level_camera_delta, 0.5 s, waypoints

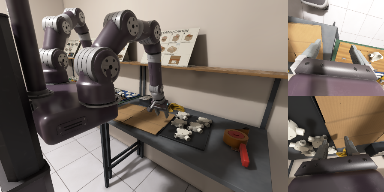R 127 372 791, 26 89 38, -83 0 56, 53. L -369 274 992, 0 100 0, -79 0 62, 94. Base. Camera 456, 1 30 95, 100 -2 0

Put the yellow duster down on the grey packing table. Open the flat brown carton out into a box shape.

R502502502500500499447 L574552527522471489500 B500500500
